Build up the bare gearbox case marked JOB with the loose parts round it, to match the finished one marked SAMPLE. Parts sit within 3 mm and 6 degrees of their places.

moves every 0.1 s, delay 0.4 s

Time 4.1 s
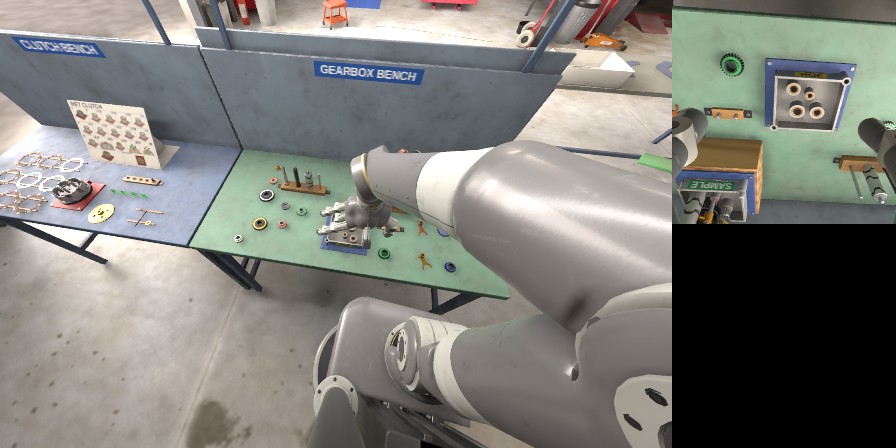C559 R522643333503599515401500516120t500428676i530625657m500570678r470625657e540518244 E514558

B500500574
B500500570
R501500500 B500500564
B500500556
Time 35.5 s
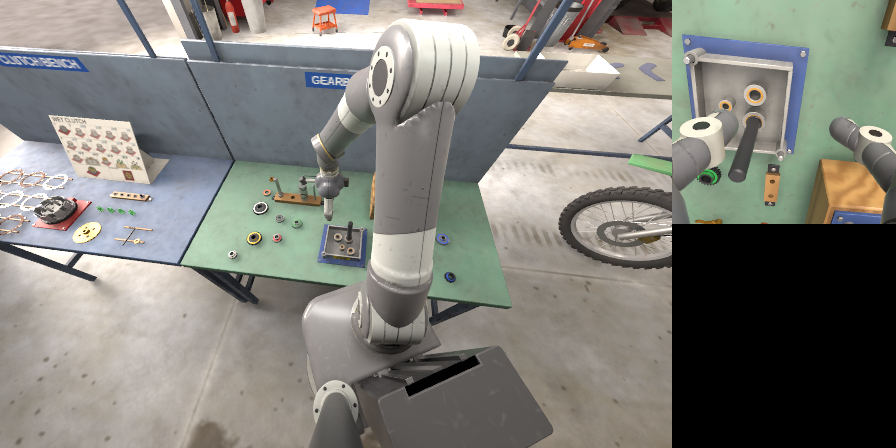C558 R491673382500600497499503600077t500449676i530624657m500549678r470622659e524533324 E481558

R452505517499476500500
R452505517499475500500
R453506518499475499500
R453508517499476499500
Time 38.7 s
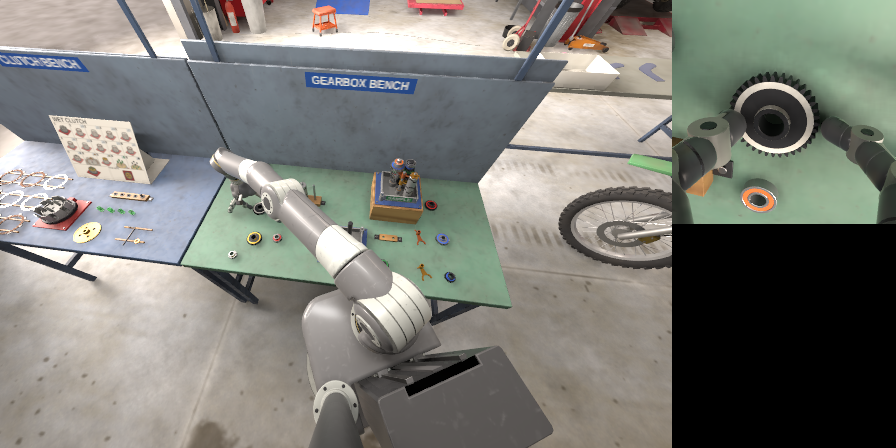C558 R407713412514599500401514502057t500459676i530624657m500539678r470621661e465619346 E481558

Rm500495501
Rm500495500
Rm500495500
Rt500506499i500499501m500493499
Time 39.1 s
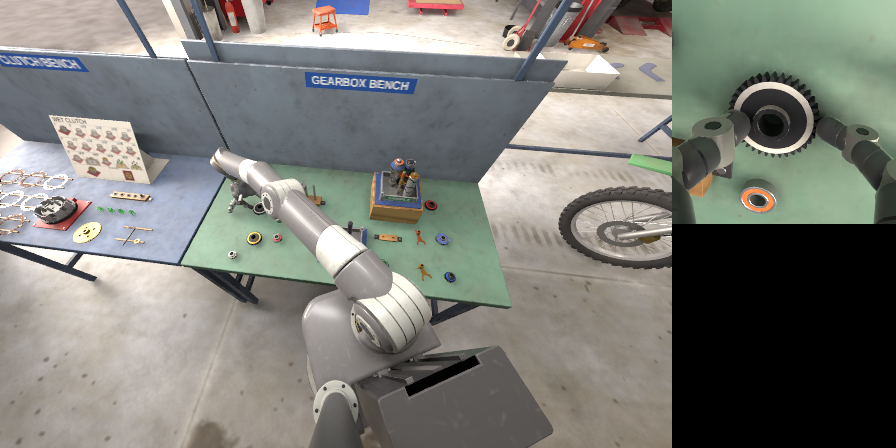C558 R407714412513599500401513502051t500461676i530624657m500535678r470621661e465619346 E481558

Rt500515496i500494505m500479494r500500499
Rt500525493i500493506m500466488r500497503
Rt500527492i500492506m500463485r500494505
R501503499i500492506r500494505
R501500499i500492506r500493505
R501495499i500492505r500494504
R502485500i500492505r500496503
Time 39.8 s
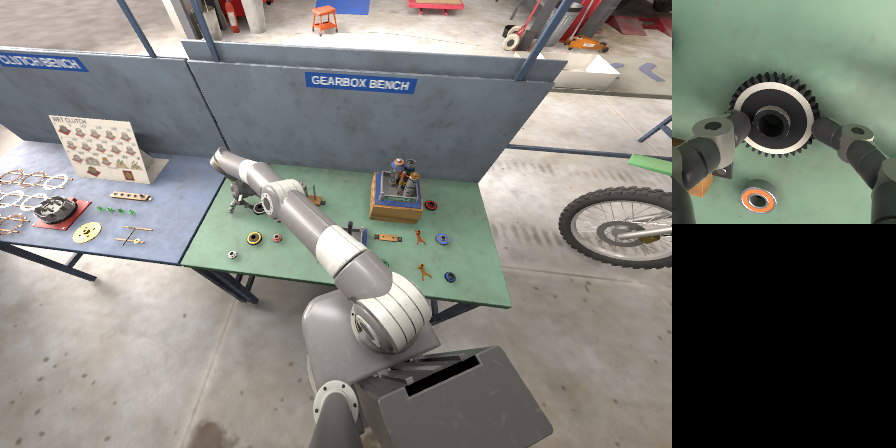C558 R407714412514599500401514502047t500462676i530619661m500532677r470617664e465620345 E481558

R504474499500502500500i500492505r500495503
R511467496500508500500i500492505m500464486e514458510
R519465493500514500500i500492505r500498501e523449512
R528463490500519500500i500492504r500497502
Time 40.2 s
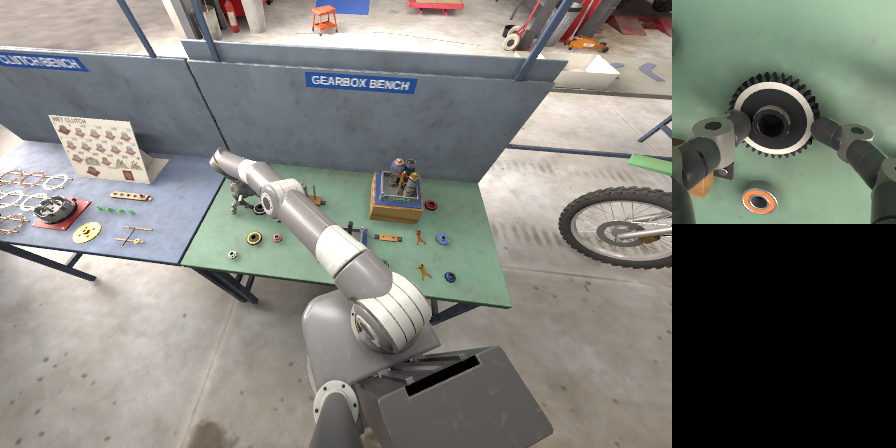C558 R407713412515599500401515502047t500461676i530609668m500531677r470610669e466616346 E481558

R536463486499524500500r500496502
R539464484499527500500
R540464485499528500500i500498501r500498501
R540465485499528499500r500497501
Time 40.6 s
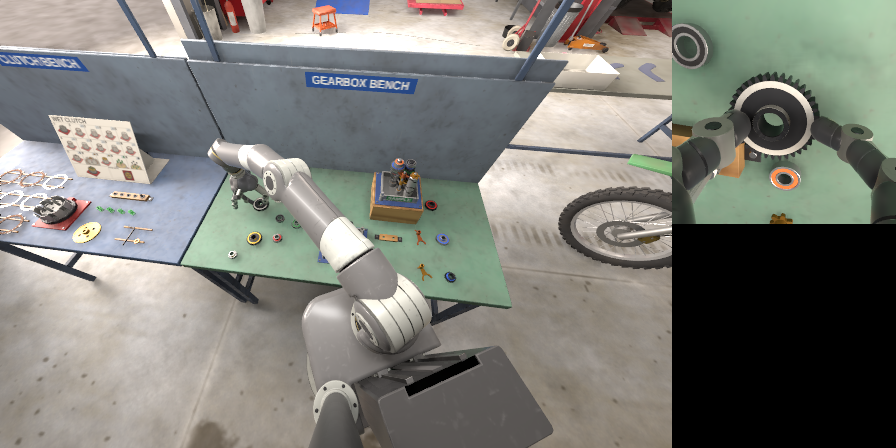C558 R413699410514599499402514517047t500461676i530600674m500531677r470606671e476594350 E481558

R541466484499529499500
R543472483499531500500
R547480482499533500500i500499500r500496502
R550488481498534499500
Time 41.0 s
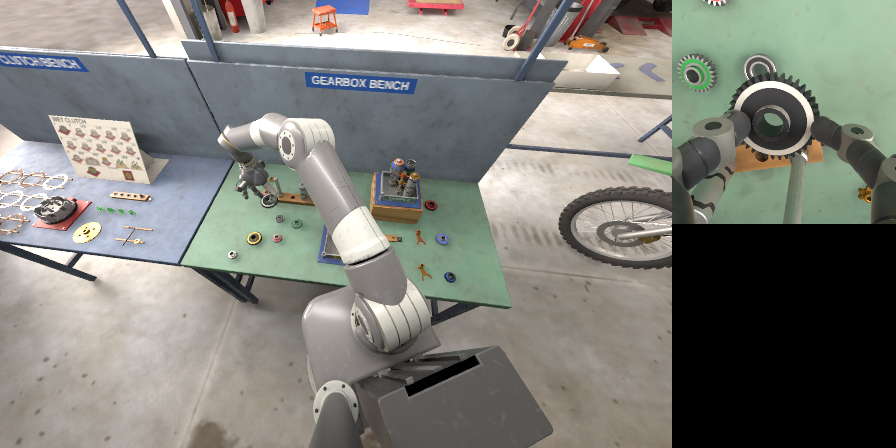C558 R430684403512599493417513554047t500461676i530596676m500531677r470602673e491570349 E481558

R550493481498535500500
R551496481499535500500
R551497480499535499500
R551497480499536499500e527477479
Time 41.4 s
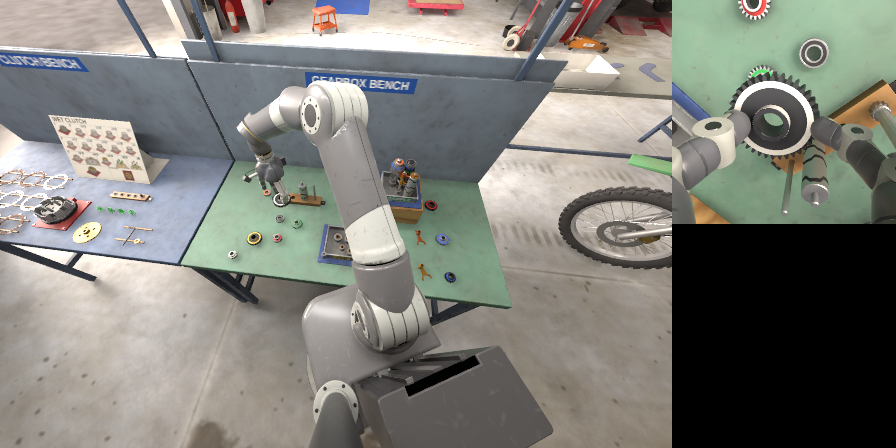C558 R450674395507599489452513587047t500461676i530594676m500531677r470598675e506552342 E481558

R550496480499535500500
R552496480499535500500
R551496480499535500500
R550497479499535500500
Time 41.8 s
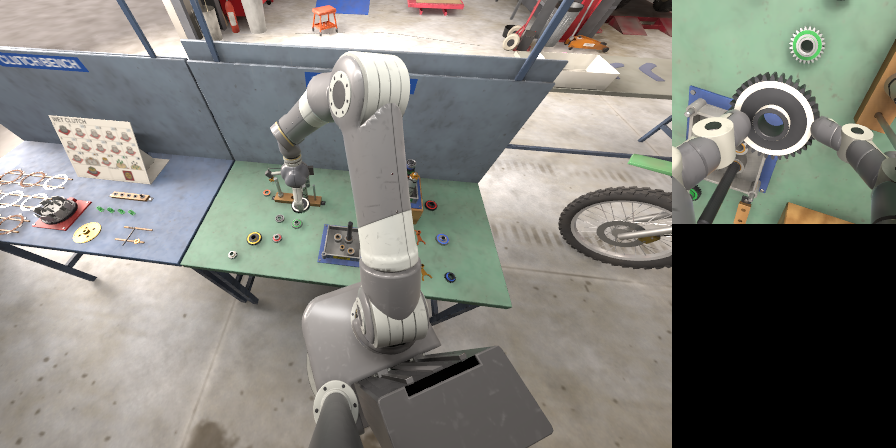C558 R472673386500599486504514599047t500461676i530594676m500531677r470596676e518540333 E481558

R550497480499535500500
R548497481499532499500
R544497482499529499500
R533497486500523499500
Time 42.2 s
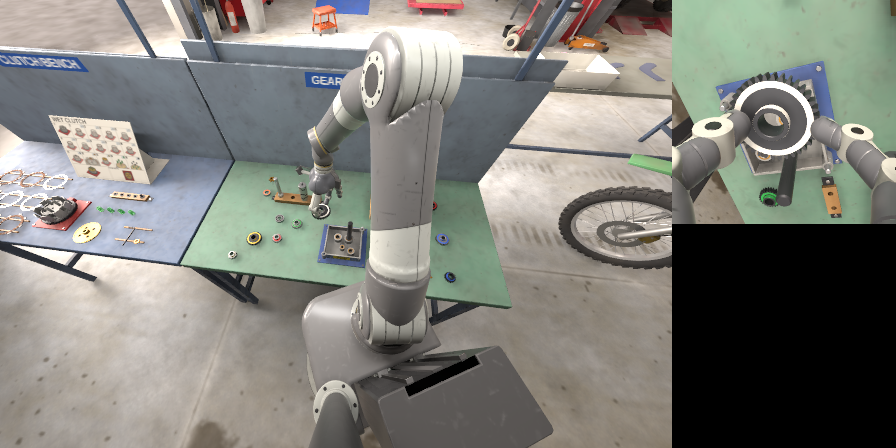C558 R494672377492599488555515582047t500461676i530594676m500531677r470596676e527531321 E481558

R522498491500515500500
R511499496499508500500
R504499499
hold
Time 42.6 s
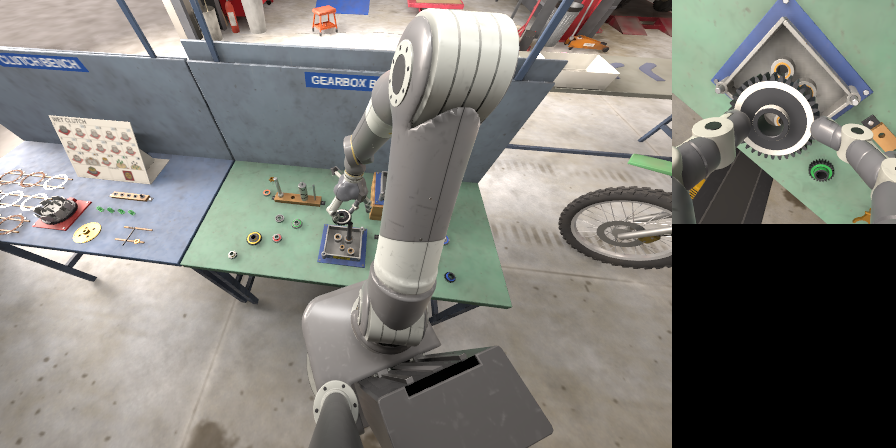C558 R514671369487599493587515547047t500461676i530594676m500531677r470596676e532526311 E481558

hold
R500503498503500501500
R501508497505500502500
R502510497504500502500
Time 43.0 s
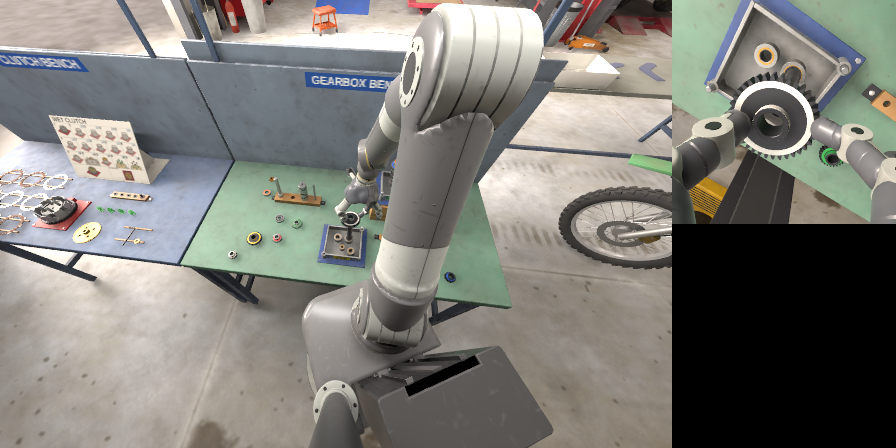C558 R518671367486599494592515537047t500461676i530594676m500531677r470596676e532525309 E481558

R502510498503500501500
R500513499
R500517499
R500526500
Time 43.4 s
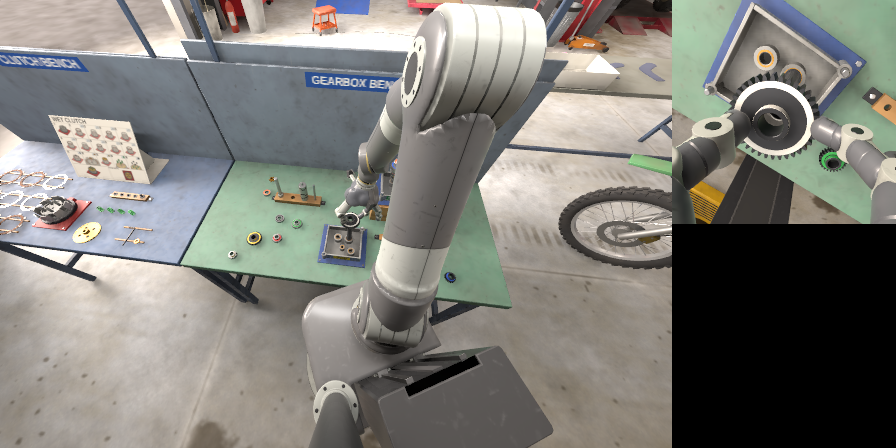C558 R519673366485599498591515538047t500461676i530594676m500531677r470596676e533525310 E481558

R500533500
R500536500
R500535499
R500532499
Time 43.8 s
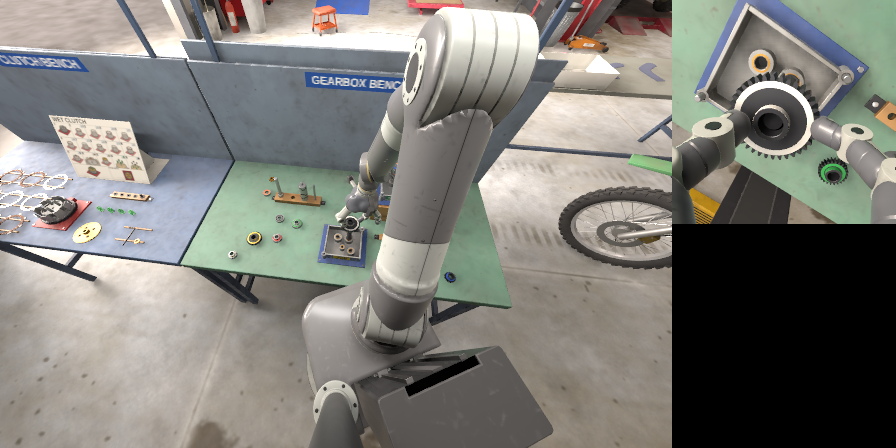C558 R519681366485599500591514538047t500461676i530594676m500531677r470596676e535529317 E481558

R500528500
R500519500
R500511500
R500504499
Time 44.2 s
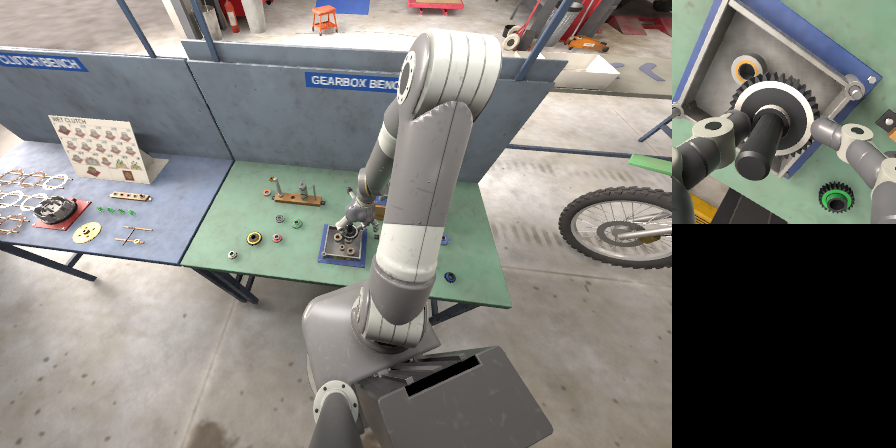C558 R519697366484599499591515538047t500461676i530594676m500532677r470596676e537538331 E481558

hold
hold
hold
R500501500500501501500t500514497m500481495
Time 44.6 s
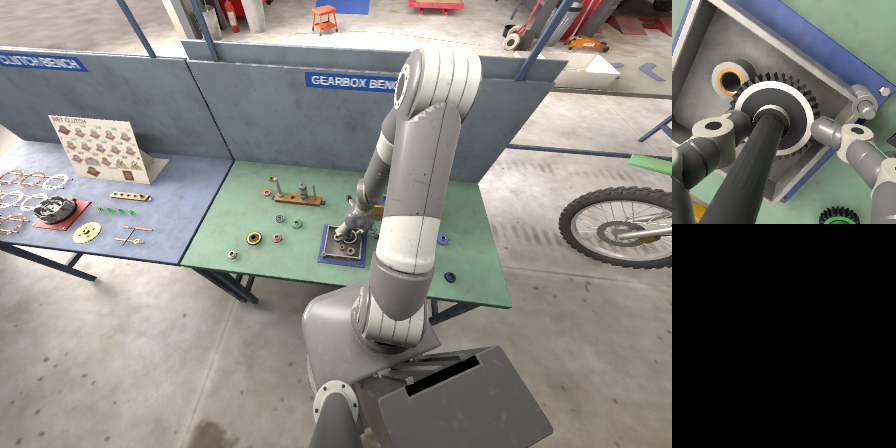C558 R519704366485599500591514538047t500462676i530594676m500532677r470596676e538543336 E481558

R500500500t500501500m500499500
R500498500t500498500m500501500
R499494500t500497500m500502500
R500487500t500495500m500503500
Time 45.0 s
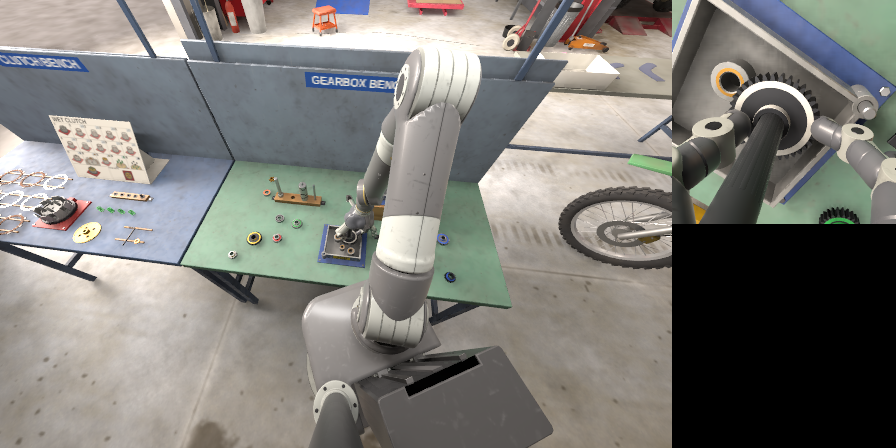C558 R519704366484599501592514538047t500461676i530594676m500532677r470596676e539542336 E481558

R500480500t500492500i500509496m500509500r500508496
R498468499499499500500t500492500i500519489m500512500r500517490
R495457500499498500500i500520489r500517490e493474463
R487453500500496500500i500519488r500516489e490475461
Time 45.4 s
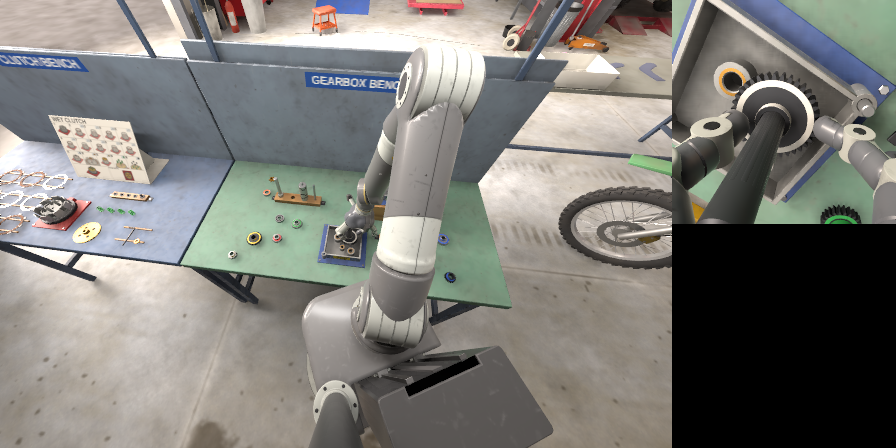C558 R519701366484599501592515537052t500459676i530594676m500534678r470596676e539540333 E481558

R478456500499494500500i500513491r500514490
R467469502498491500500i500508493m500502501r500511491
R459483503498489500500i500505496
R454498504499487500500i500504497
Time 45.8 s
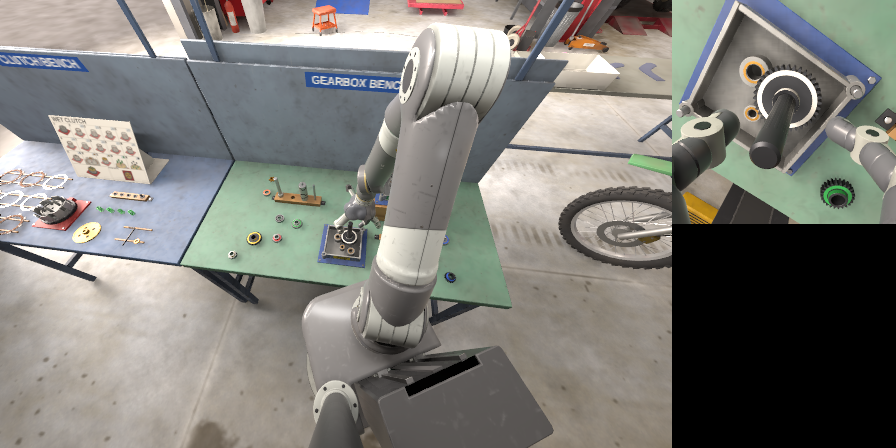C558 R516684366484599500590515540070t500452676i530616665m500545678r470613666e535530319 E481558

R451508504499486500500
R449514503499486500500
R449515503499486500500i500501499
R449515503499486500500
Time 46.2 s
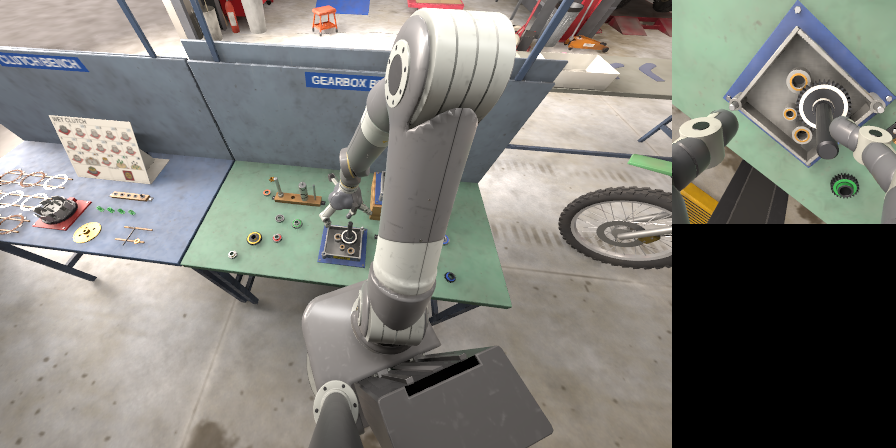C558 R499676367485599496583515554073t500452676i530623659m500547678r470624658e527528315 E481558

R450514503500486500500
R450514503500486500500
R450514503500486501500e476521519
R449515503500487501500e475523518
